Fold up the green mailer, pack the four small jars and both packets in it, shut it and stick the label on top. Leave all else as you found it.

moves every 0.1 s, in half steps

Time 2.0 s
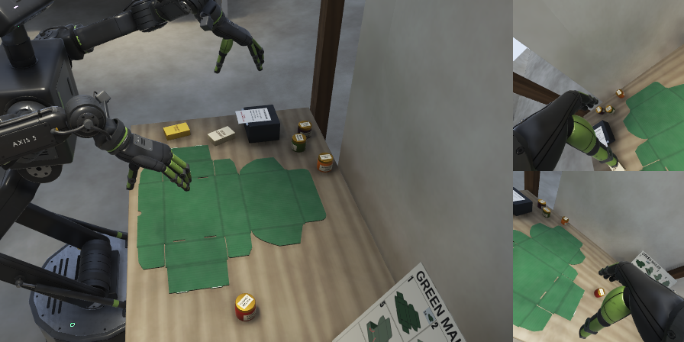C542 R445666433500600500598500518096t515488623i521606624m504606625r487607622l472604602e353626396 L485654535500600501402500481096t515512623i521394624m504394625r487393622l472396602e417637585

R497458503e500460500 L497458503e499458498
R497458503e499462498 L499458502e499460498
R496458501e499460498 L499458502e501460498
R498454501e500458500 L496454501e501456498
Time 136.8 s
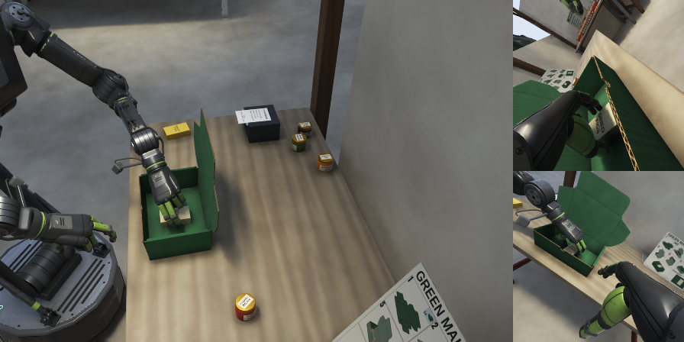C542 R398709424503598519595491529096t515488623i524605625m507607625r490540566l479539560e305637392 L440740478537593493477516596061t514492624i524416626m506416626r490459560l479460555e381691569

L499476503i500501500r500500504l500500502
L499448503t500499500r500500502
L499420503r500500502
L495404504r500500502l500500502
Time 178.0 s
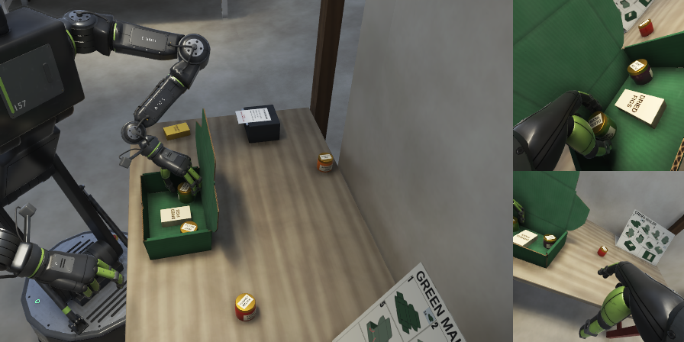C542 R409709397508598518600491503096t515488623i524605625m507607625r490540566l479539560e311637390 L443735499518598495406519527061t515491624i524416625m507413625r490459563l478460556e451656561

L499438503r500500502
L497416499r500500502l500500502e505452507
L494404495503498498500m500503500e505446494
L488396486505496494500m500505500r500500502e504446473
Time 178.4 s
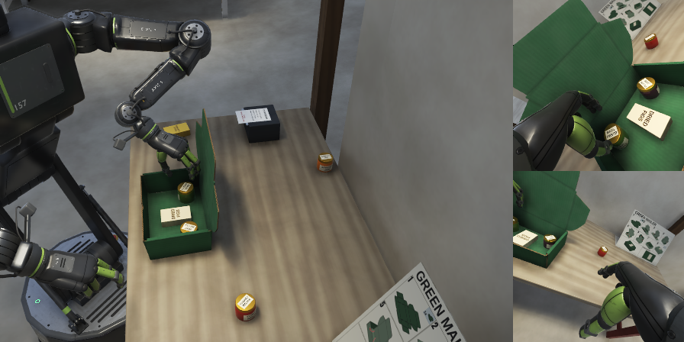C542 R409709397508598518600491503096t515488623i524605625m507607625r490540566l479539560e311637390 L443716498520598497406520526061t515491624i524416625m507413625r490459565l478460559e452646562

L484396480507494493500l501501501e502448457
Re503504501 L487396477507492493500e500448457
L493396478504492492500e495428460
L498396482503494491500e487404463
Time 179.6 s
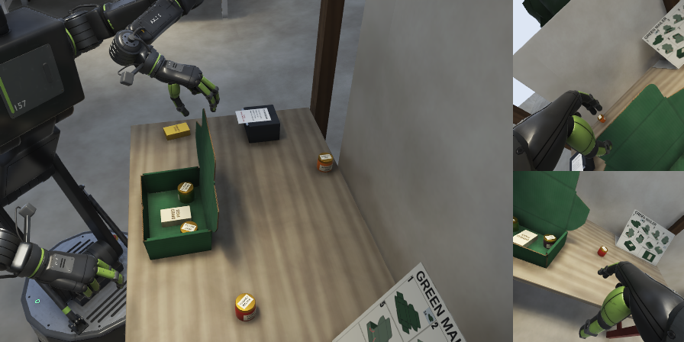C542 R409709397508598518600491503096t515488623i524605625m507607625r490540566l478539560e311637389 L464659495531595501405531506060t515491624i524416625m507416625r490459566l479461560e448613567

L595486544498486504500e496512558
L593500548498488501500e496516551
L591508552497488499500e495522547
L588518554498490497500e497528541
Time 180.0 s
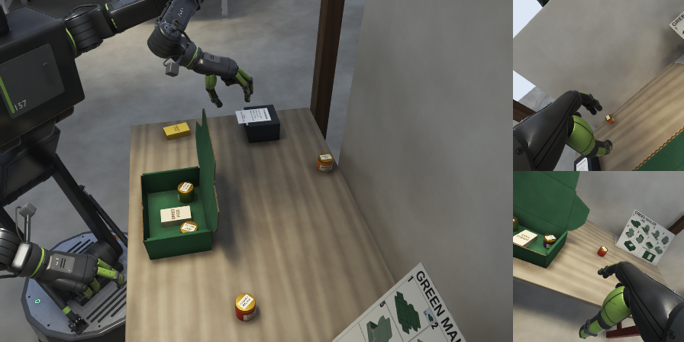C542 R409709397508598518600491503096t515488623i524605625m507607625r490540566l478539560e311637390 L482660504529596503404529497060t515491624i524416625m507416625r490459566l479461560e447617579

L584526556498492494500e496528537
L580534557498492494500e496528537
L575540557499494496500e495530535
L572544560499496496500e494530533
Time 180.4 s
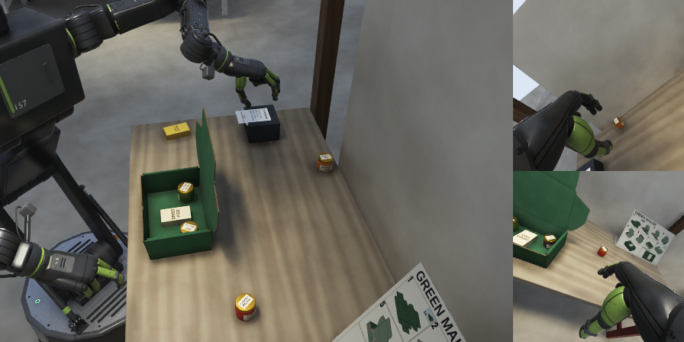C542 R409709397508598518600491503096t515488623i524605625m507607625r490540566l478539560e311637390 L503669518531595504406532491060t515491624i524416625m507416625r490459566l479461560e446623588

L571546561499496496500e495532528
L568548560499496496500e494528526
L568552560501496497500e495522518
L565552560499496498500
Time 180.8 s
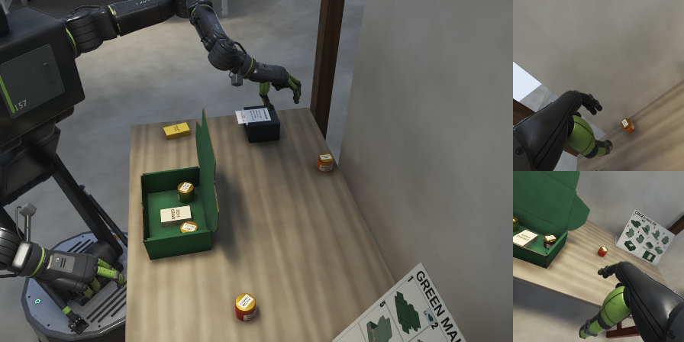C542 R409709397508598518600491503096t515488623i524605625m507607625r490540566l478539560e311638390 L516678529533594505406533489060t515491624i524416625m507416625r490459566l479461560e444629593

L563552561499496498500
L562554562499496496500
L559556562499496496500
L559558562499496498500
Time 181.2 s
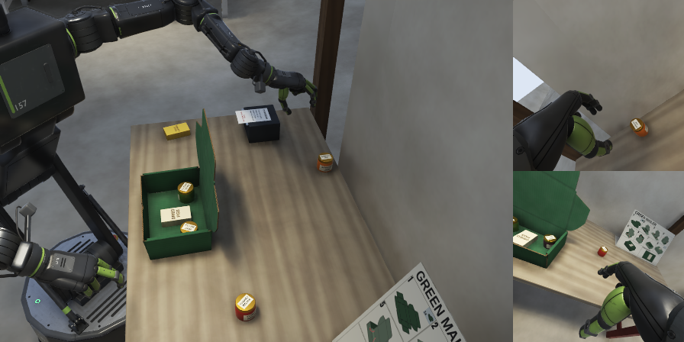C542 R409709397508598518600491503096t515488623i524605625m507607625r490540566l479539560e311638390 L532693545534594506407534486060t515491624i524416625m507416625r490459566l479461560e444635595

L559556562499496498500e510520483
L558556560498496497500e513522479
L556556557499496496500e512526472
L549552551501496497500e515528465
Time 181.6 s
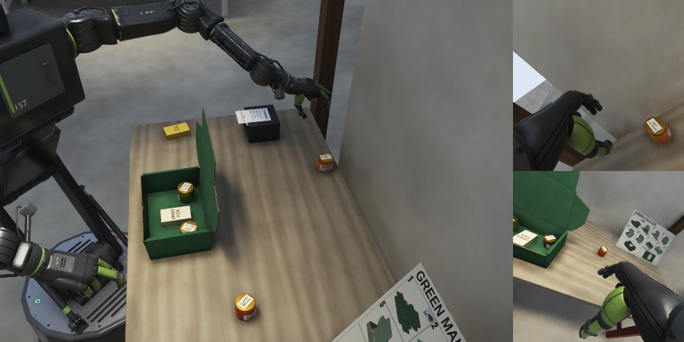C542 R409709397508598518600491503096t515488623i524605625m507607625r490540566l478539560e311637390 L545706558535594507408535483060t515491624i524416625m507416625r490459566l479461560e446640592

L537540540
L519518521499498498500
hold
hold
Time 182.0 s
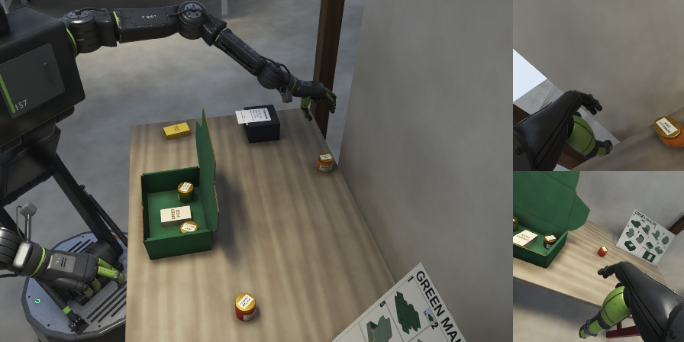C542 R409709397508598518600491503096t515488623i524605625m507607625r490540566l479539560e311637390 L549710563535593508408536482060t515491624i524416625m507416625r490459566l479461560e447643588

hold
hold
hold
L496498498
hold
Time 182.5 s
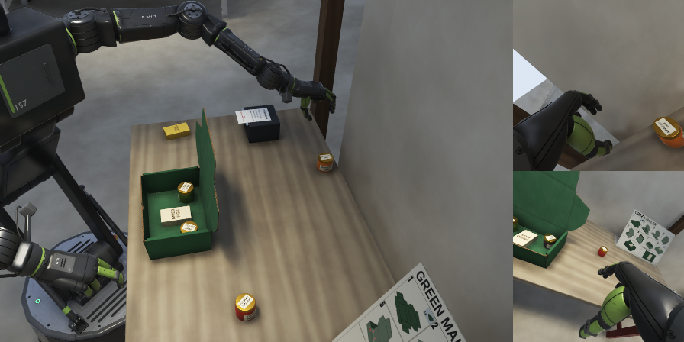C542 R409709397508598518600492503096t515488623i524605625m507607625r490540566l478539560e311637390 L549710562535593507408536482060t515491624i524416625m507416625r490459566l479461560e447643588

L496496498
hold
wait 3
B505495500
B516485500
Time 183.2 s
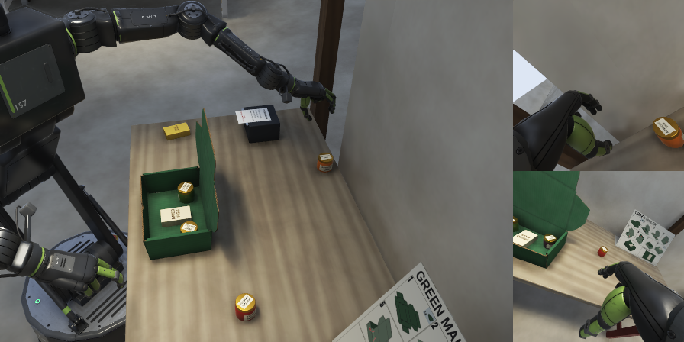C542 R409709397508598517600491503096t515488623i524605625m507607625r490540566l479539560e311637389 L549710562535593507408536482060t515491624i524416625m507416625r490459566l479461560e448643587

B526474500
B532467499
B533467499
B527474500
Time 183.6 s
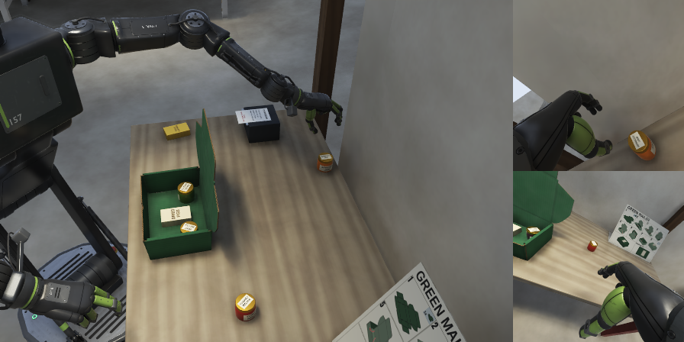C542 R412709380508598518600492503096t515488623i524605625m507607625r490540566l478539560e314638371 L552709545535593507408536482060t515491624i524416625m507416625r490459566l479461560e451643569

B515485500
hold
hold
L497498509
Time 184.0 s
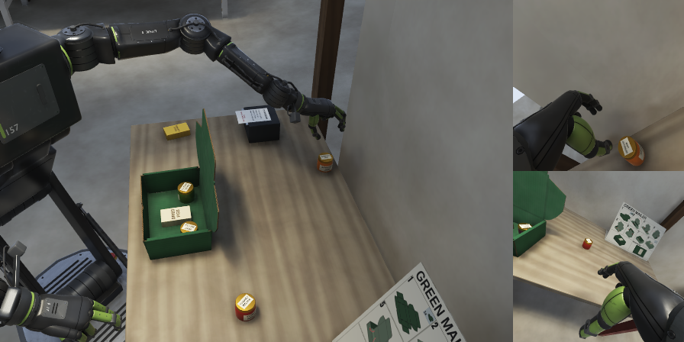C542 R413708373508598517600491503096t515488623i524605625m507607625r490540566l478539560e315637366 L553709539535593507408536482060t515491624i524416625m507416625r490459566l479461560e452643565

hold
hold
hold
hold
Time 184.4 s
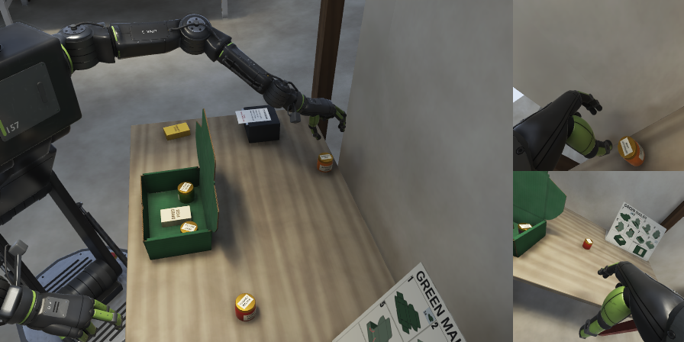C542 R414709372508598518600492503096t515488623i524605625m507607625r490540566l478539560e315638366 L554710537535593508408536482060t515491624i524416625m507416625r490459566l479461560e452643564

hold
hold
hold
hold
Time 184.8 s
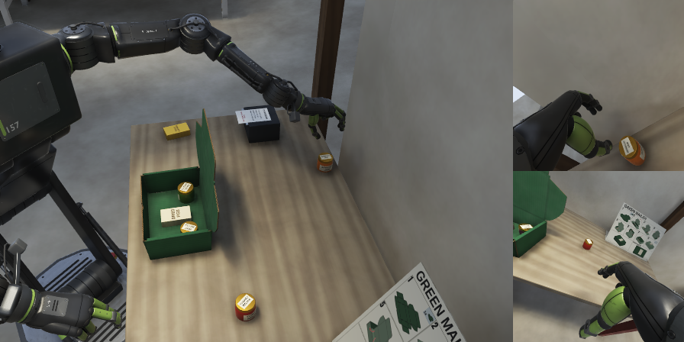C542 R413709373508598517600491503096t515488623i524605625m507607625r490540566l478539560e315637366 L554709538535593507408536482060t515491624i524416625m507416625r490459566l479461560e452643564

hold
hold
hold
hold
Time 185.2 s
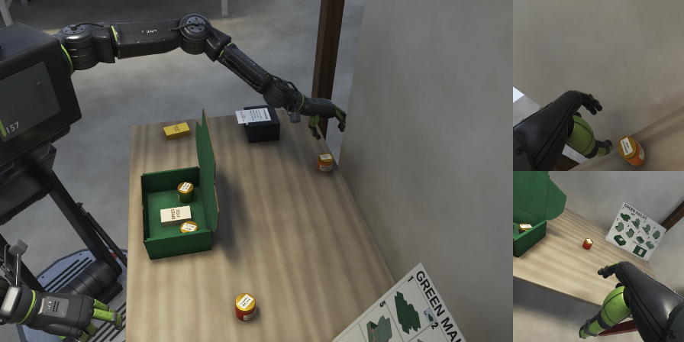C542 R413709373508598518600492503096t515488623i524605625m507607625r490540566l478539560e315637366 L554710538535593507408536482060t515491624i524416625m507416625r490459566l479461560e452643564

hold
hold
hold
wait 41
L497536495t500509500i500491500m500491500
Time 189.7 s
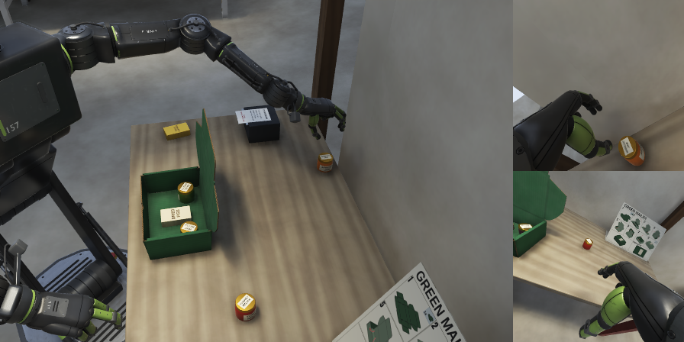C542 R413709373508598518600491503096t515488623i524605625m507607625r490540566l478539560e315637366 L554710538535593507408536482060t515491624i524416625m507416625r490459566l479461560e452643564

L496574491499500498500
L499590491
L498584497m500497500
L497570499
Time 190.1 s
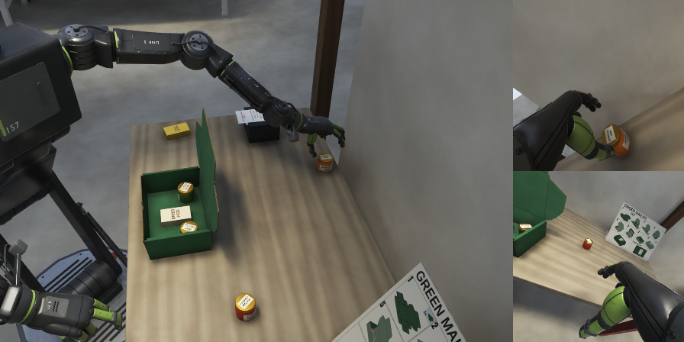C542 R414709373508598518600492503096t515488623i524605625m507607625r490540566l478539560e315637366 L554728536535593507408536482077t514499624i524407626m507407625r490459566l479461560e453654557

L496552501
L496536501e500528471
L497526499e501524473
L497514499e501514480
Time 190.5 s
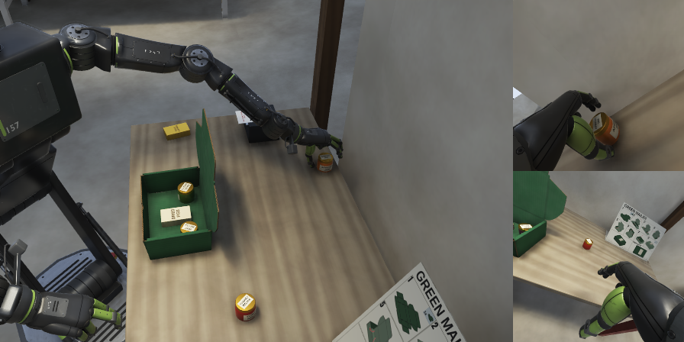C542 R413709373508598518600491503096t515488623i524605625m507607625r490540566l478539560e315637366 L554737536535593507409536482078t515500624i524407626m507407625r490459566l479461560e453660551

hold
L498496501
hold
hold
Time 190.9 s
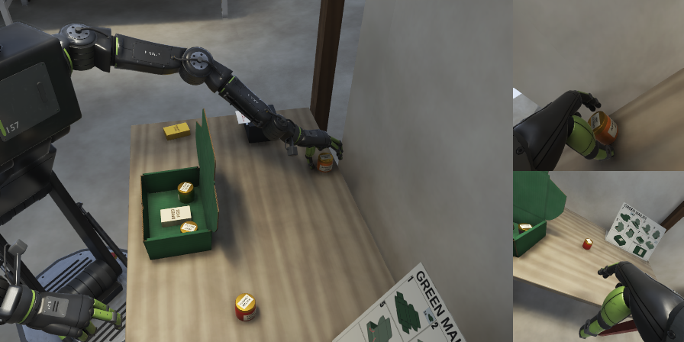C542 R413709373508598518600491503096t515488623i524605625m507607625r490540566l478539560e315637366 L554738537536593507409536482078t515500624i524407626m507407625r490459566l479461560e453661550

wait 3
Lt500492500i500507500m500507500
Lt500487500i500511500m500512500
Lt500488500i500511500m500512500
Lt500489500i500511500m500512500
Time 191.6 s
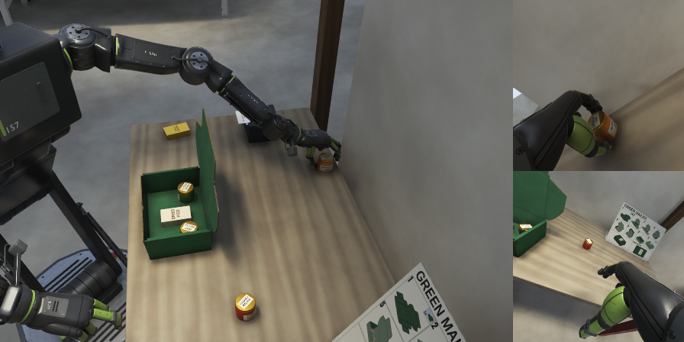C542 R413709373508598518600491503096t515488623i524605625m507607625r490540566l478539560e315637366 L554738536535593507409536482055t515488624i524418626m507419626r490459566l479461560e453661550

Lt500502500i500512500m500512500
Lt501499500i500499500m500500499r500500499
Lt501490499i499500499m500501498r500500497l500500498
Lt501479497i499503499m500502498
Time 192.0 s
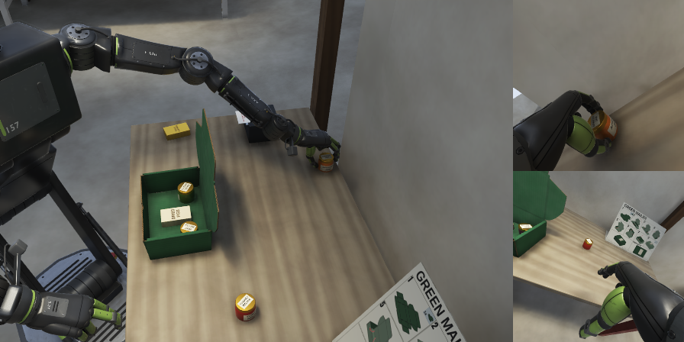C542 R413709373508598518600491503096t515488623i524605625m507607625r490540566l478539560e315637366 L554738537535593507409536482048t515485624i523422625m507421625r490459565l479461558e453661550

R499500496500504500500 L497490499t501481497i499507499m499508498r500500497l501500497
R501506473497516502500 L497466499t501480496i499512498m499514497r500500497
R504510449492528506500 L496438498i499513498l501499497
R505510441493534507500 L489414488502508499500t501480496r500500497
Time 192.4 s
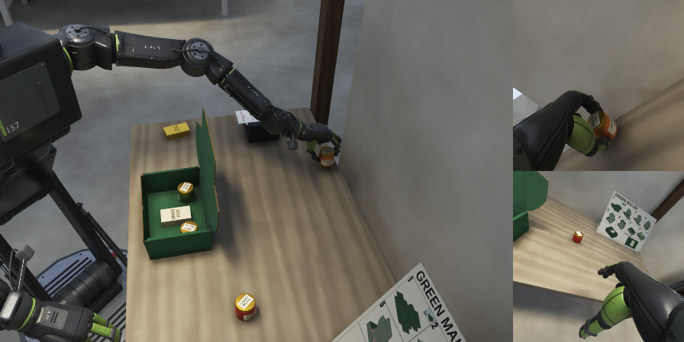C542 R414711367507599514599494492096t515488623i524605625m507607625r490540566l478539560e317636366 L554732536536593507409536482045t515484624i523424625m506423625r490460562l479461556e453656554

R504512439493536507500e523492501 L481404472500518500500t501479496i499510499l500500498
R506514438490536507500e523500501 L475404456500526500500t501478496m500511498r500500497l500500498
R506514438490536507500 L469410444500530500500
R507514439492536506500e530510501 L465418434500530500500e494454526
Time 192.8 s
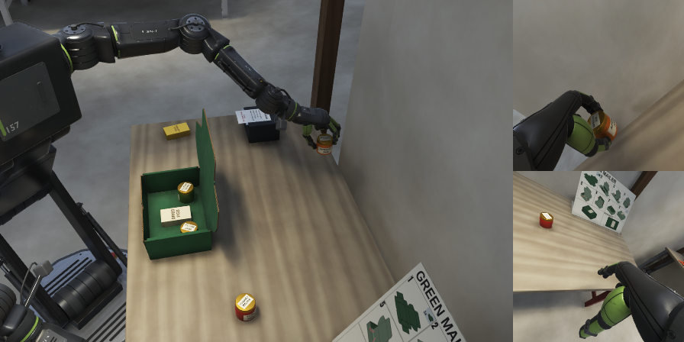C542 R416714351504600506593498463096t515488623i524605625m507607625r490540566l478539560e322635366 L548710525537593500407537500045t515484624i523425625m506424625r491460558l479460553e451644566

R506514438492536506500e528514502 L460426428501528502500r499499498l500499498
R506514438493536507500 L457432423501528502500
R504512446493532507500 L453438421501526502500
R501504470495518503500 L453440421501526502500
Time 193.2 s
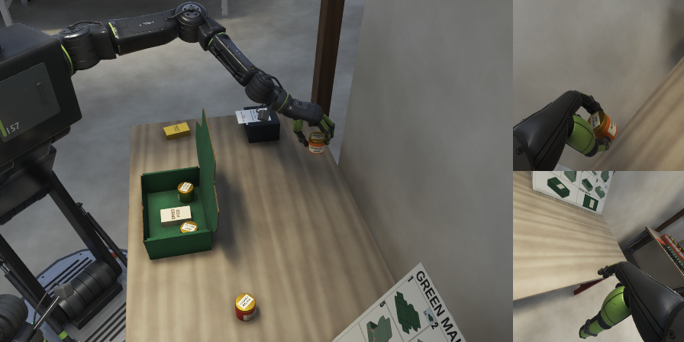C542 R417717340500600501582501443096t515488623i524605625m507607625r490540566l478539560e328637367 L540698510536593495408536517045t515484624i523425625m506424625r490459557l479459551e450636569

L452444419501526502500r500498499l500499499e502472492
R497498499 L446448418501526502500e504468485
L445452416501528502500
L445454416501530502500
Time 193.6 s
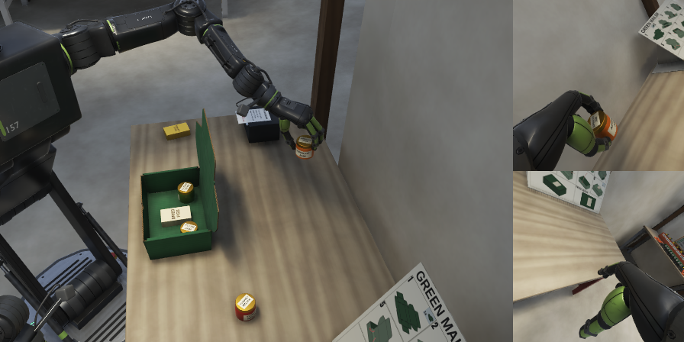C542 R417718339500600501581500441096t515488623i524605625m507607625r490540566l478539560e329637367 L528686490532594488414534538045t515484624i523425625m506424625r490457556l478458550e450630568

L444456415499530503500
L441460417501530504500e507472471
L437464419502530503500e508470466
L435468419502530503500e507470464
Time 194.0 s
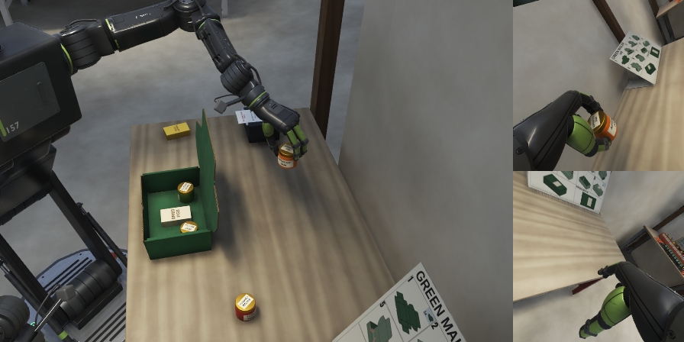C542 R417718339500600501581500441096t515488623i524605625m507607625r490540566l478539560e329637367 L515678471527595482424532557045t515484624i523425625m506424625r490457556l478458550e451625562

L435470419503530505500
L431474421503530505500
L428478423503530505500
L425482425505530507500e505476451
